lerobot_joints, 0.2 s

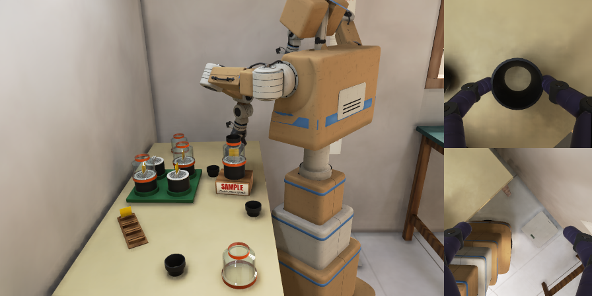R joints 137 44 -106 120 -84 20 -106, 390 -292 1125, 29 0 -96, 0 -100 0, 107, tips 0 -62 146, 0 61 147. L joints 91 -2 -120 92 -61 -17 -88, 398 69 824, 28 -1 -96, -2 -100 0, 50, tips 0 33 146, 0 -34 146. Torso joints 521. Base. Camera -622 1067 1431, 69 -62 -37, -68 -73 -4
{"right_j1.pos": 137.1, "right_j2.pos": 43.9, "right_j3.pos": -106.3, "right_j4.pos": 119.7, "right_j5.pos": -83.7, "right_j6.pos": 19.8, "right_j7.pos": -106.2, "right_grip.pos": 85, "right_thumb_x.pos": 0.0, "right_thumb_y.pos": -62.1, "right_thumb_z.pos": 146.1, "right_index_x.pos": 0.0, "right_index_y.pos": 61.1, "right_index_z.pos": 146.9, "left_j1.pos": 90.8, "left_j2.pos": -2.1, "left_j3.pos": -119.7, "left_j4.pos": 91.7, "left_j5.pos": -61.0, "left_j6.pos": -17.3, "left_j7.pos": -87.6, "left_grip.pos": 40, "left_thumb_x.pos": 0.0, "left_thumb_y.pos": 32.8, "left_thumb_z.pos": 145.6, "left_index_x.pos": 0.0, "left_index_y.pos": -34.1, "left_index_z.pos": 146.4, "t1.pos": 521.4, "forward.pos": 0.0, "left.pos": 0.0, "turn_left.pos": 0.0}

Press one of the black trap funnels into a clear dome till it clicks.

{"right_j1.pos": 137.1, "right_j2.pos": 43.9, "right_j3.pos": -106.3, "right_j4.pos": 119.8, "right_j5.pos": -83.7, "right_j6.pos": 19.8, "right_j7.pos": -106.1, "right_grip.pos": 85, "right_thumb_x.pos": 0.0, "right_thumb_y.pos": -62.0, "right_thumb_z.pos": 146.2, "right_index_x.pos": 0.0, "right_index_y.pos": 61.4, "right_index_z.pos": 146.9, "left_j1.pos": 96.6, "left_j2.pos": 1.1, "left_j3.pos": -116.1, "left_j4.pos": 98.0, "left_j5.pos": -65.0, "left_j6.pos": -14.1, "left_j7.pos": -84.9, "left_grip.pos": 28, "left_thumb_x.pos": 0.0, "left_thumb_y.pos": 5.1, "left_thumb_z.pos": 136.6, "left_index_x.pos": 0.0, "left_index_y.pos": 7.8, "left_index_z.pos": 130.4, "t1.pos": 521.4, "forward.pos": 0.0, "left.pos": 0.0, "turn_left.pos": 0.0}
